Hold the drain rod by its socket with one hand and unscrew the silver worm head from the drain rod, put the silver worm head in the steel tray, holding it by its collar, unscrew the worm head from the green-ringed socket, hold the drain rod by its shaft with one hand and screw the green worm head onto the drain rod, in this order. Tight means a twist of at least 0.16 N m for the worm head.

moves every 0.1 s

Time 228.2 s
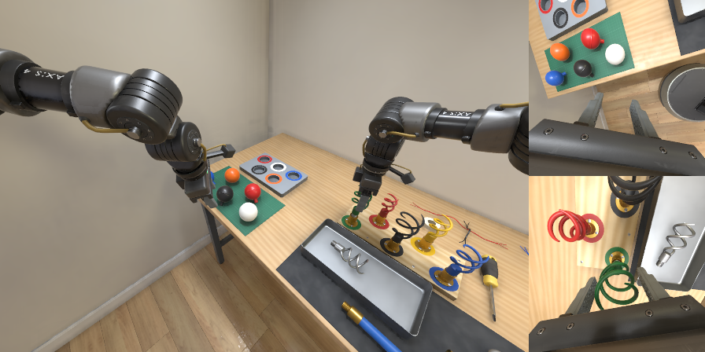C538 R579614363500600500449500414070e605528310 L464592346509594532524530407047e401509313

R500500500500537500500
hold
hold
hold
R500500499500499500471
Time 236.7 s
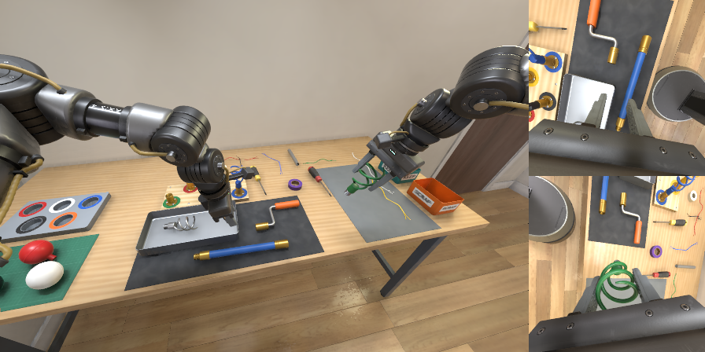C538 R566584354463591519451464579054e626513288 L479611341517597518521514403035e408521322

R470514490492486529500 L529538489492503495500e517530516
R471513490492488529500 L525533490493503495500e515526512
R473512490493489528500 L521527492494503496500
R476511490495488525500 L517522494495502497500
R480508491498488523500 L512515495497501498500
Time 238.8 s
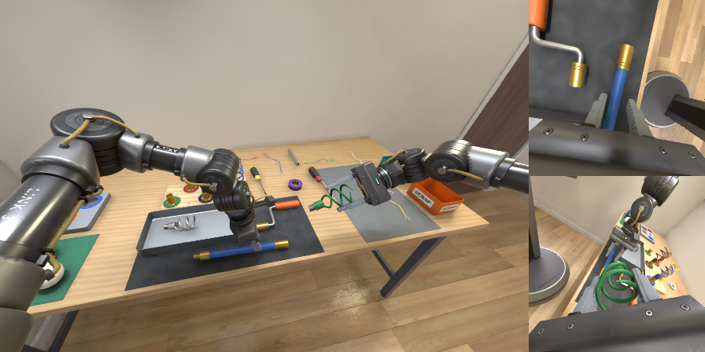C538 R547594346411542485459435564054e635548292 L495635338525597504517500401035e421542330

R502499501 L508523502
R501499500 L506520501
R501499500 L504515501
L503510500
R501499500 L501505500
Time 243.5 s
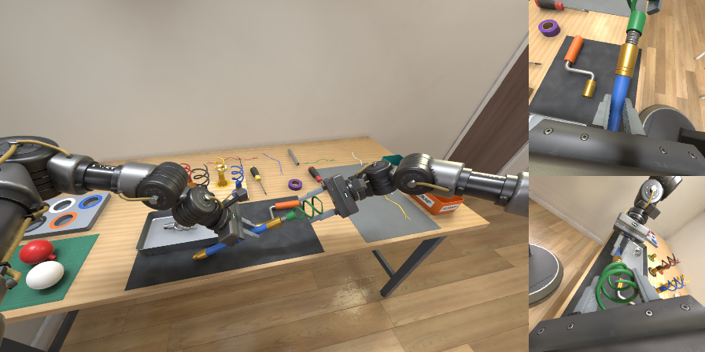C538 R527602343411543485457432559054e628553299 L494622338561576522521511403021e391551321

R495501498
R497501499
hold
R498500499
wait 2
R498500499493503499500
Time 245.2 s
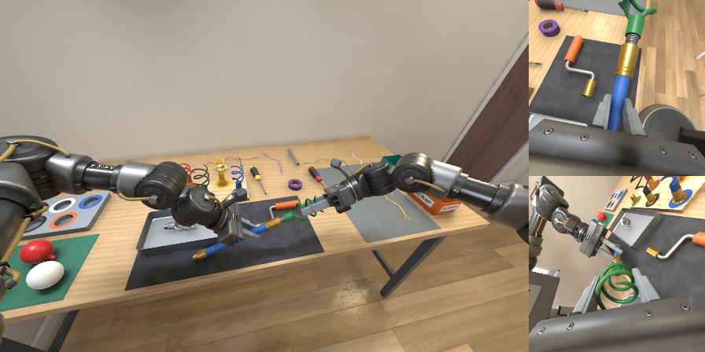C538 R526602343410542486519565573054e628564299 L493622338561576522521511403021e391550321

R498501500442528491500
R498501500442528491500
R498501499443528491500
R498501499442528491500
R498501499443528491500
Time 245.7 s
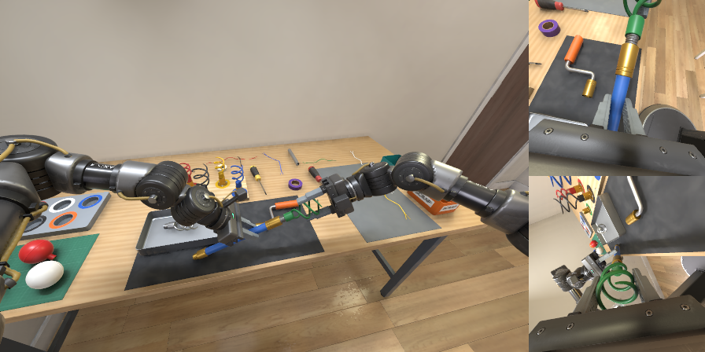C538 R526602343411543487545585472054e627569299 L493621338561576522521511403021e391550321

R498501499442528491500
R498501498442528491500
R498501498442528491500
R498501498442528491500e495507502
R498500499443528492500
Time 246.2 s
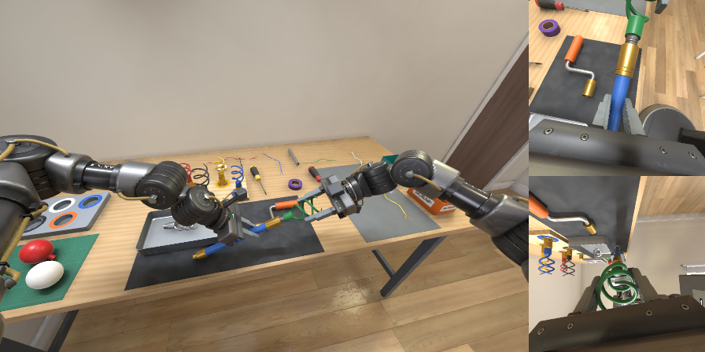C538 R526603343412545487519508402054e625575300 L493622338561576522521511403021e391550321

R498500499443528492500
R498500499443528492500
R498500498442528491500
R499499499443528491500
R501498499442528491500
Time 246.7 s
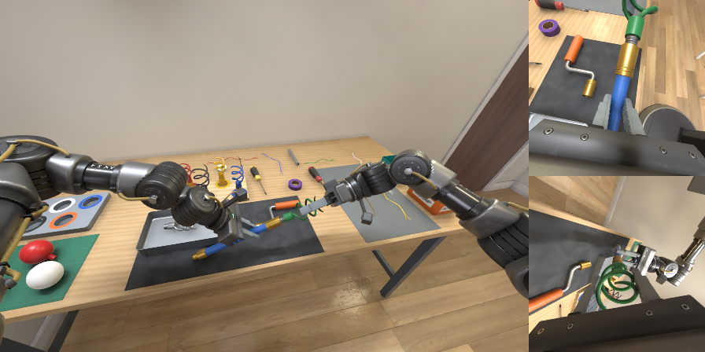C538 R526603343412544485471423443054e622580300 L493622338561576522521511403021e391550321

R502498500442529491500
R503498500446527492500
R502498500466517495500
R502498500486507498500
hold
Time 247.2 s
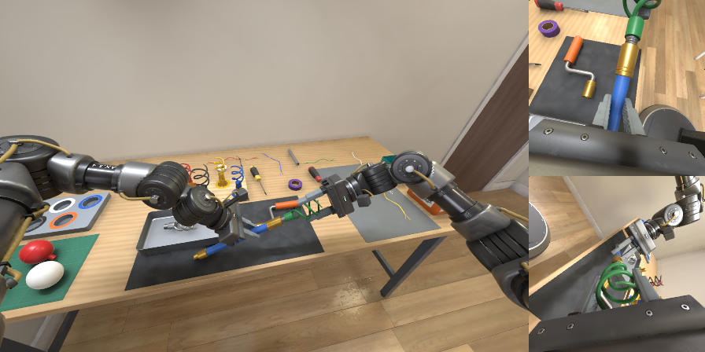C538 R526603343411543484454413519054e620584300 L494622338561576522521511403021e391550321

hold
R500499500
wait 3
R501499499501499500516
R502499499506497501500
R501499500523489504500
R499501500542481506500
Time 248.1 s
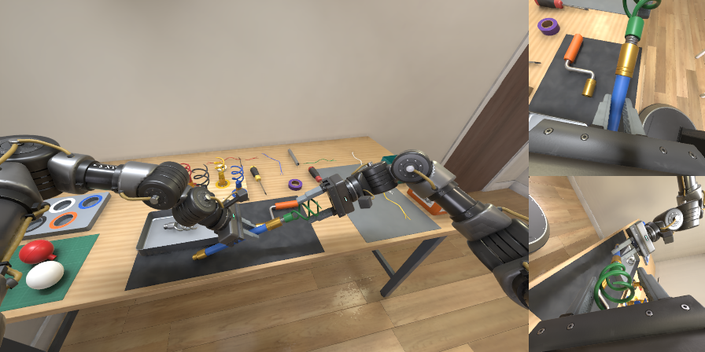C538 R527603343411543484456411505070e620584300 L493622338561577522521511403021e392550321

R497501500553475508500
R497501500557473509500
R498500500558472510500
R500500500557472509500
R501500499557473509500
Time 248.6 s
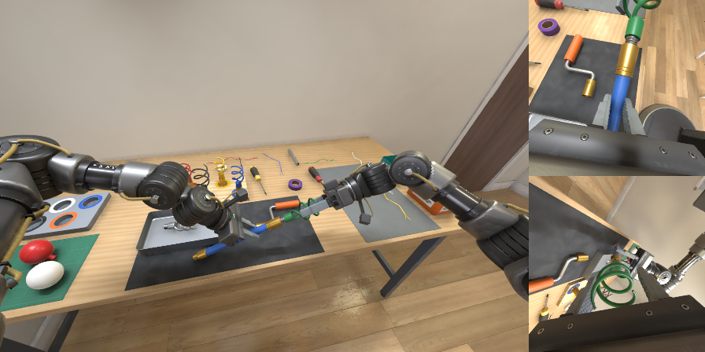C538 R526603343411543485489448415070e623580300 L494622338561576522521511403021e392550321

R500500499557473509500e507487499
R500499499557472509500
R500499499557472508500
R500500500557473509500
R500500500557473509500
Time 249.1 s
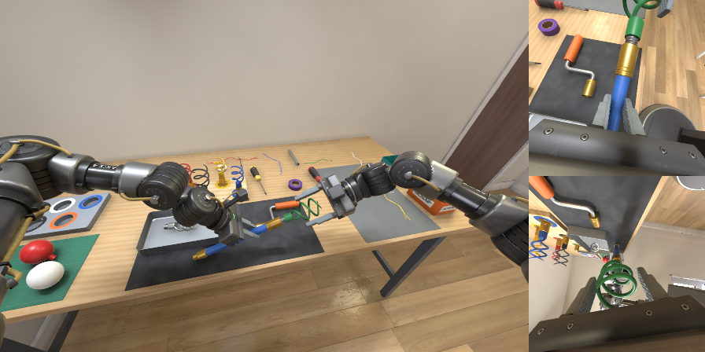C538 R526603343411543486535545418070e625574299 L494622338561576522521511403021e392550321

R501500500556473509500
R501499499557472508500
R500500499557472508500
R500500500557472509500
R500500500556473509500e503487501
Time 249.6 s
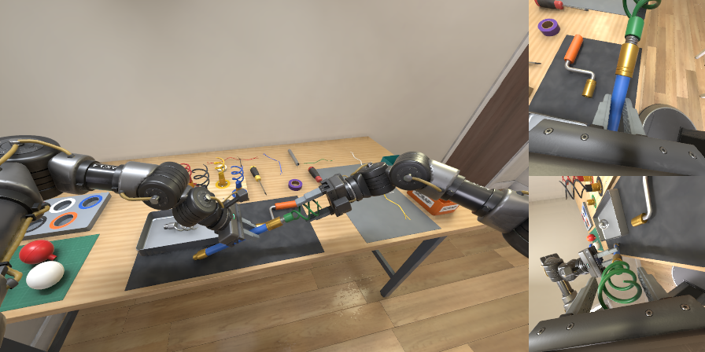C538 R526603343411544485542590513070e627569300 L494622338561576522521511403021e392550321

R500499500557473509500
R500499499557472509500
R500500499557472509500
R500500500557472509500
R500500499557473509500
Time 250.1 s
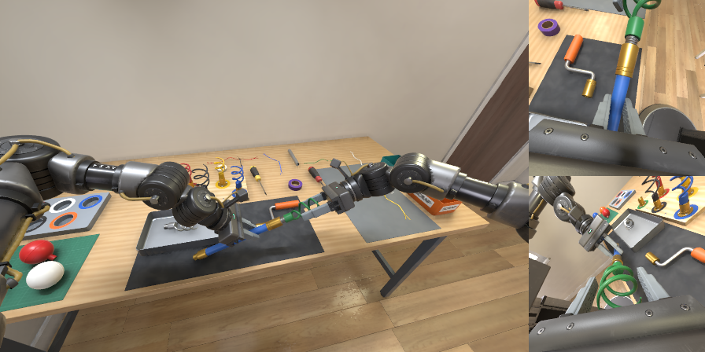C538 R526603343411543486502534594070e628562300 L494622338561576522521511403021e392550321

R500499499558472509500
R500499499557472508500
R500499499556472508500e498484501
R500500500553474508500
R500500500534483506500
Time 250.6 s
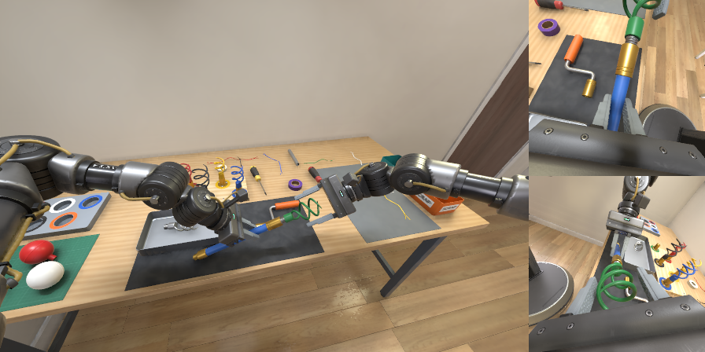C538 R526603343411544486460441570070e628556300 L494622338561576522521511403021e392550321

R500500499514493503500
hold
hold
hold
R500499500499501499471
R500500500495503499500
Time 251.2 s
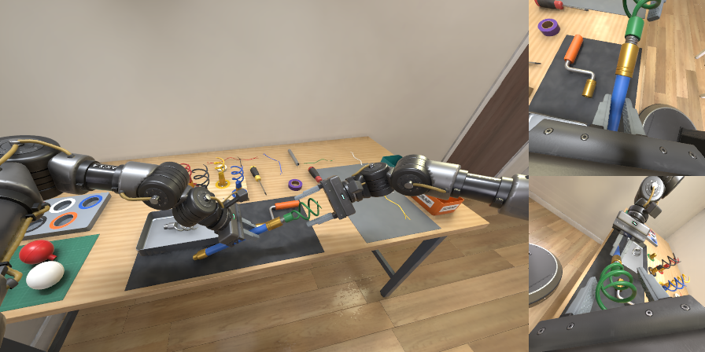C538 R526603343411543486457432560070e628555300 L494622338561576522521511403021e392550321

R500500500477511496500
R500500499457521493500
R499499499446526492500
R499500499443528492500
R500500500444528492500
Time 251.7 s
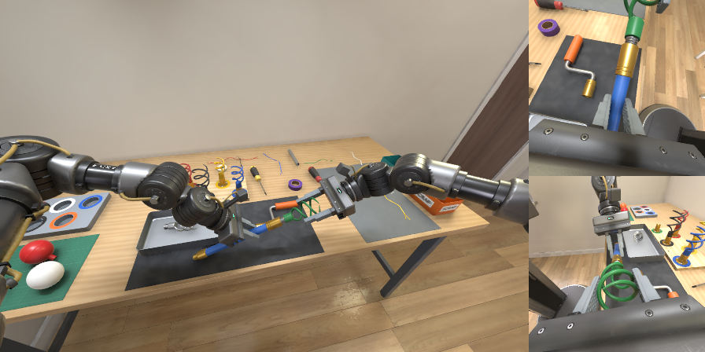C538 R526603343411544486481493598054e628560300 L494622338561576522521511403021e391551321

R500499500443528491500
R499499500443528491500e499508500
R499500499443528491500
R499500499444528491500
R499500499443529491500
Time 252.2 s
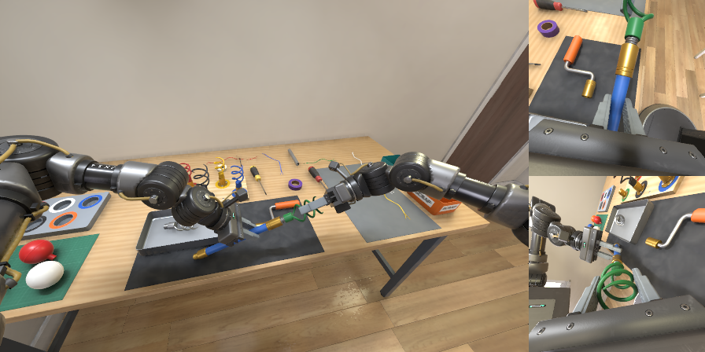C538 R526603343411543485529578556054e627565300 L494622338561576522520511403021e391550321

R499500499443529491500
R499500500444528491500
R499500500444527491500
R499500499443528490500
R499500499443528490500
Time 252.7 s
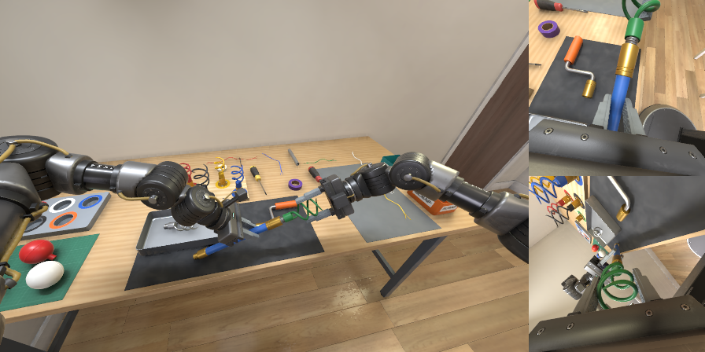C538 R526603343411543486544575451054e626572299 L494621338562576522520511403021e391550321

R499499499442528490500
R499499499443527491500e496508501
R499499499444527491500
R499499499444527491500
R499499500443527491500
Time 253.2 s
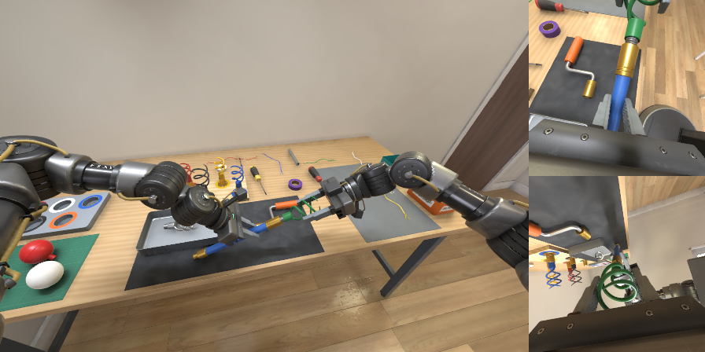C538 R526603343411543486509488401054e624577300 L494621338562576522521511403021e391550321

R499499500443528491500
R499499500443528491500
R499499500443528491500
R499499500443528491500
R499500500444528491500e495508500
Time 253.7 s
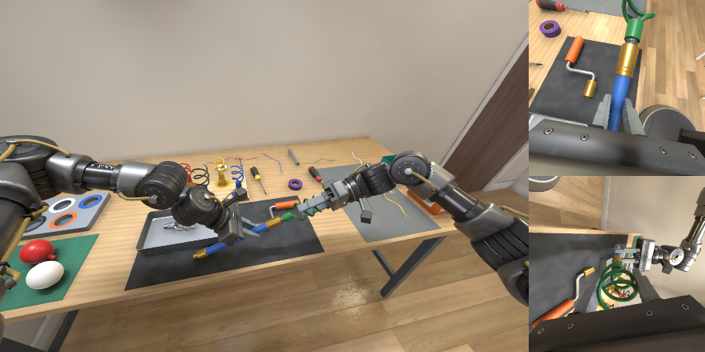C538 R525603343411543485464414464054e621583300 L494621338561576522521511403021e391550321

R499500500447526492500
R499500500466517494500
R499499500486508497500
hold
hold
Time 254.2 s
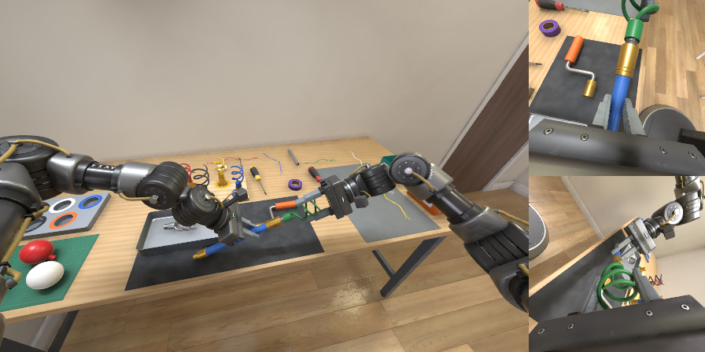C538 R525603342411543486455413520054e619586300 L494622338561576522521511403021e391550321

hold
R499500501502500500516
R499500501506498500500
R500500500523489503500
R500499500542480506500
R500500499553474508500
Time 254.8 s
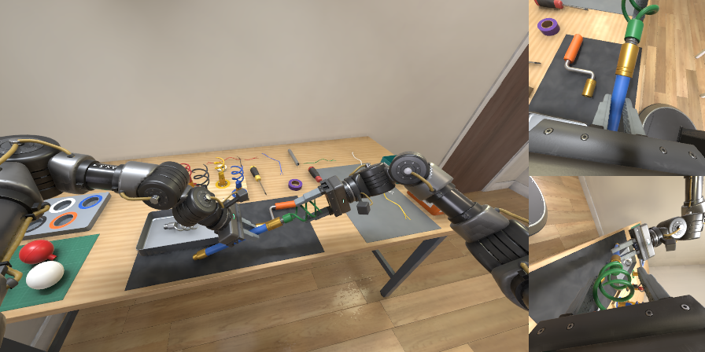C538 R525603343411543486459410487070e620584300 L494622338561577522521511403021e392550321

R500500499557473508500
R500500499557473509500
R501500499557472509500e507488499
R501499500557472508500
R501499500557472508500
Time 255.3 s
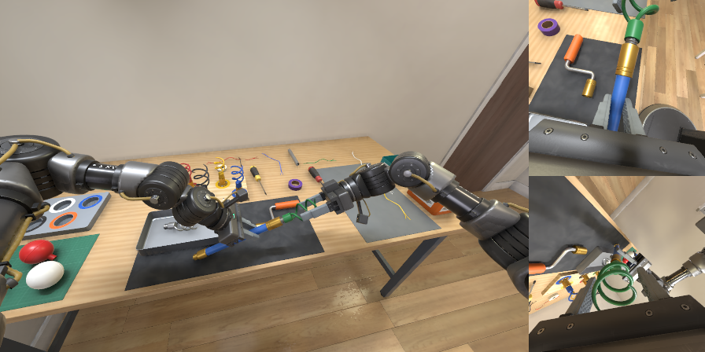C538 R525603343411543486499466406070e623579300 L494622338561576522521511403021e392550321

R500500499557472509500
R500500499556472509500
R500500499557473509500
R500500500557473509500e505487500
R500499500557472509500
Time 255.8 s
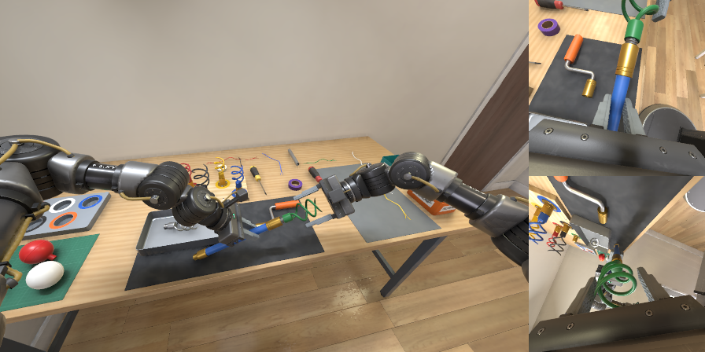C538 R525603343411543486540560431070e625573300 L494622338561576522521511403021e392550321

R500499500557472509500
R500500499556473509500
R500500499557473509500
R500500499557473509500
R500499500557472509500
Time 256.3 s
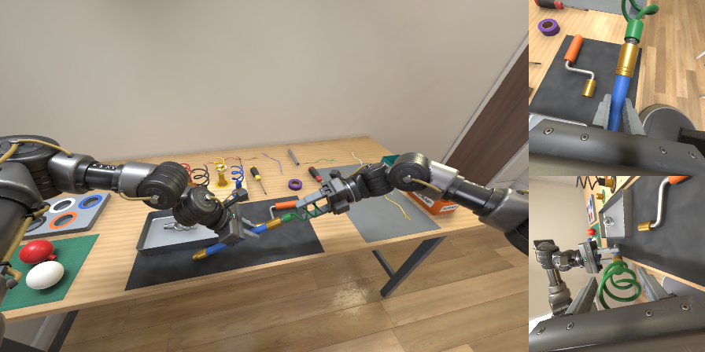C538 R525603343411543486536586535070e627568300 L494622338561576522521511403021e392550321

R501499500557472509500e502484501
R500499500557472509500
R500500499558472509500
R500500499558472509500
R501500500556473509500
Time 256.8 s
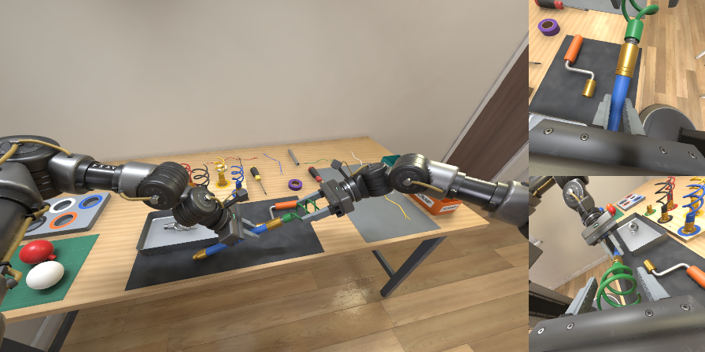C538 R525603343411543486491514599070e627561300 L494622338561576522521511403021e392550321

R500499500556473509500
R500500499557472509500
R500499499553474508500
R500500499535483505500
R500499500515493502500
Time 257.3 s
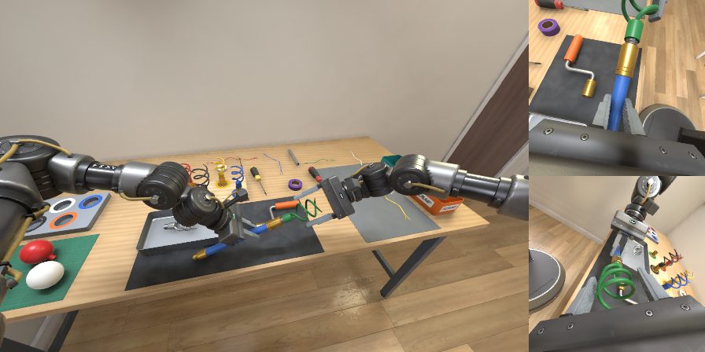C538 R525603343411543486458433561070e627556300 L494622338561576522521511403021e392550321

R500500500
hold
hold
hold
R500499499499501500471
R500499499494503499500
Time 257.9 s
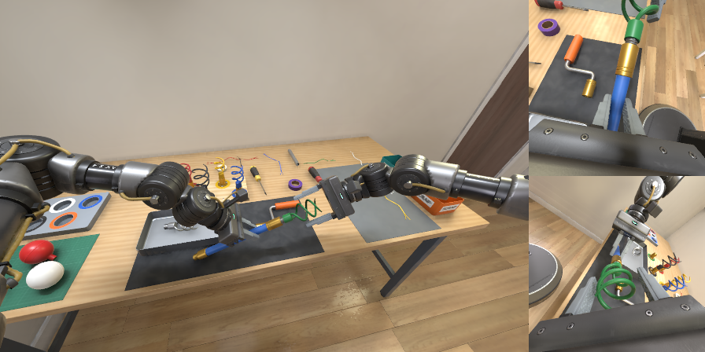C538 R525603343411543486458432560070e627556300 L494622338561576522521511403021e392550321

R500500499476511496500
R499500500457521493500
R499500500446527492500
R499500500444528492500
R500500499443528491500e500510499
